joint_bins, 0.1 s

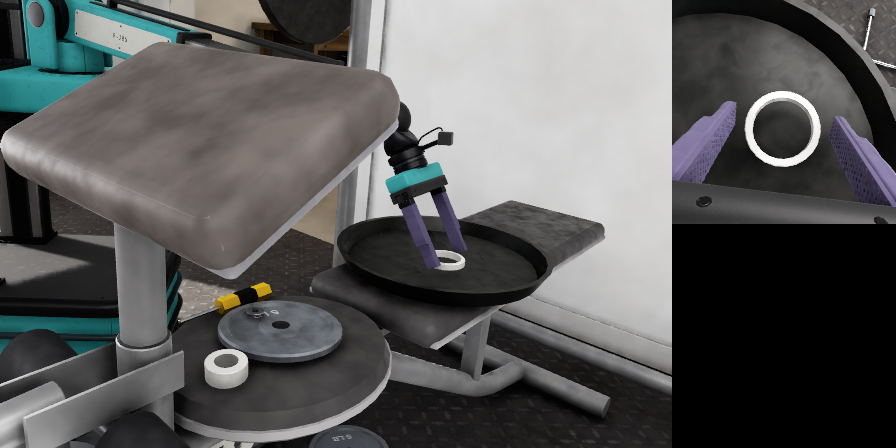R joints 33 81 357 -6 -49 12, 890 -561 564, 41 -35 -84, -66 -75 -1, 94. Torso joints 401. Camera 598 -1566 959, 8 94 -33, 100 -6 7

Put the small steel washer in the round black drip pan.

129 131 125 129 125 126 173 128
